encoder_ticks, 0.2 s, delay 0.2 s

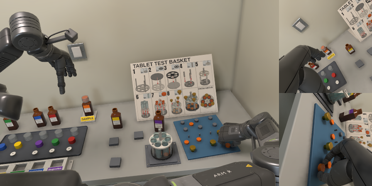R joints 79 75 -99 58 146 -52 -119, 491 -574 23, 41 -16 -90, 38 93 1, 8, tips 15 30 125, 15 63 125, 7 43 72, -10 40 63, -21 39 57. L joints 112 12 -64 92 73 -112 74, 437 -12 407, 0 0 -100, -100 0 0, 96, tips 15 12 123, 21 -106 124, 4 -106 125, -13 -107 122, -28 -104 102. Torso joints 304. Base. Camera -198 -300 721, 85 8 -51, 2 -99 -11
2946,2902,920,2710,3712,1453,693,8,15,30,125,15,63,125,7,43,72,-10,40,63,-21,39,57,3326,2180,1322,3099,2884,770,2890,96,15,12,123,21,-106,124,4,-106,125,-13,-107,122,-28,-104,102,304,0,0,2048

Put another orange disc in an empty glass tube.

3022,2945,938,2789,3610,1430,809,0,15,34,124,16,60,125,7,43,71,-10,41,63,-21,39,57,3326,2181,1322,3100,2885,770,2890,96,15,12,123,21,-106,124,4,-106,125,-13,-107,122,-28,-104,102,304,0,0,2048
